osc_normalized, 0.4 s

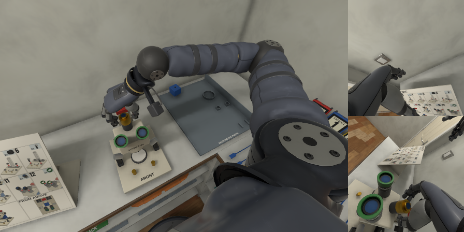R 451 -132 255, 22 -9 -97, 40 92 1, 43, tips 15 17 124, 24 76 126, 6 75 126, -10 42 58, -22 40 52. L 550 200 443, 0 0 -100, -100 0 0, 96, tips 15 12 123, 21 -106 124, 4 -106 125, -13 -107 122, -28 -104 102. Base. Head -40 50. Camera 109 -50 644, 49 -41 -77, -64 -76 0

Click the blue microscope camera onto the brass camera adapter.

[0.000, 0.000, 0.036, 0.000, 0.000, 0.000, -0.16, -0.001, -0.041, 0.000, 0.000, 0.039, 0.000, 0.000, 0.042, 0.000, 0.001, 0.014, 0.024, -0.003, 0.003, 0.022, 0.000, 0.000, 0.000, 0.000, 0.000, 0.000, -1.00, 0.000, 0.000, 0.000, 0.000, 0.000, 0.000, 0.000, 0.000, 0.000, 0.000, 0.000, 0.000, 0.000, 0.000, 0.000, 0.000, 0.000, 0.000, 0.000, 0.000]
